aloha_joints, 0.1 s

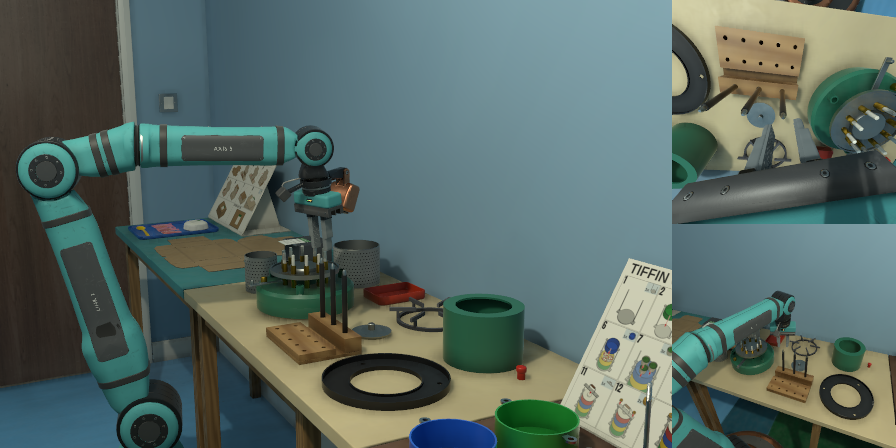R joints 33 -21 113 3 83 -33, 404 -207 213, 10 0 -99, 0 100 0, 28. Camera -799 -1504 614, 68 71 -20, 72 -70 -2
[0.575, -0.362, 1.972, 0.059, 1.447, -0.584, 0.25]

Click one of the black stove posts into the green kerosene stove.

[0.576, -0.363, 2.013, 0.060, 1.407, -0.587, 0.25]
